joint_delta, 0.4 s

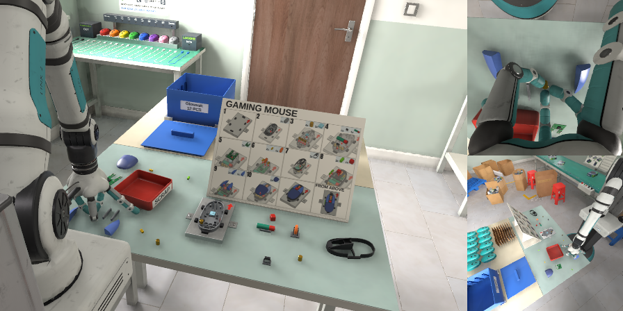R joints -22 30 128 1 22 -16, 430 154 7, 0 1 -100, 79 62 1, 14, tips 0 -14 133, 113 -37 129, 9 13 132, -9 12 133, -109 -35 133. Torso joints 686. Base. Camera -242 -345 659, 85 16 -50, 22 -97 7

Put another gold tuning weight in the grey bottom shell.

R500500500500500500486t500506500i500500500m497496500r504494500l495498495 B500500500
